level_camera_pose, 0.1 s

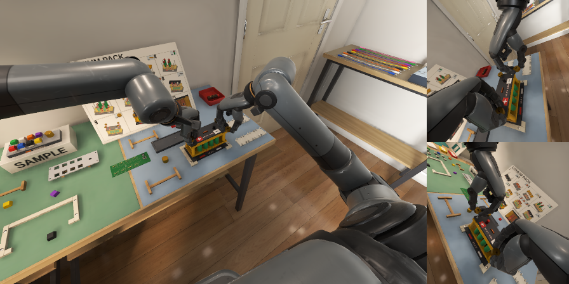R 50 379 425, 0 100 0, -84 0 53, 13, tips 17 32 123, 25 62 124, 6 60 125, -14 42 56. L -70 380 381, 0 100 0, -31 1 -95, 13, tips 17 -31 124, 25 -60 125, 6 -60 124, -13 -42 56. Base. Camera 505, 0 73 69, 100 0 0
R512595356500600500416500553013t500500500i500500500m500500500r500500500 L483595345500600500469501405013t500500500i500500500m500500500r500500500 B500500500

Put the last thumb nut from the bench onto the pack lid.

R511595360499600500425500566000t501510498i500495499m500495498r500500501 L483597347501600501469501405000t501487497i500505498m500504498
